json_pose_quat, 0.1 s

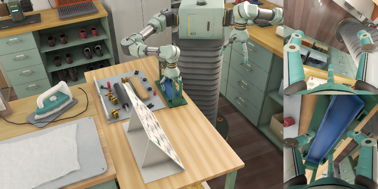R 432 -137 933, 1 0 -100, -46 89 0, 94, tips 0 -55 146, 48 28 147, -47 28 147. L 400 211 1154, 0 0 -100, 0 -100 0, 142, tips 0 82 147, 71 -41 147, -71 -41 147. Base. Camera 1751 65 1875, -77 -23 -59, -23 97 -9
{"right": {"position": [0.432, -0.137, 0.933], "rotation": [0.003, -0.238, 0.971, 0.000], "gripper": 0.094, "thumb": [0.000, -0.055, 0.146], "index": [0.048, 0.028, 0.147], "middle": [-0.047, 0.028, 0.147]}, "left": {"position": [0.400, 0.211, 1.154], "rotation": [0.001, 1.000, 0.001, -0.002], "gripper": 0.142, "thumb": [0.000, 0.082, 0.147], "index": [0.071, -0.041, 0.147], "middle": [-0.071, -0.041, 0.147]}, "base": [0.000, 0.000, 0.000]}

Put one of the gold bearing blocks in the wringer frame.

{"right": {"position": [0.430, -0.133, 0.933], "gripper": 0.093, "thumb": [0.000, -0.054, 0.146], "index": [0.047, 0.027, 0.147]}, "left": {"rotation": [0.001, 1.000, 0.001, -0.001]}}
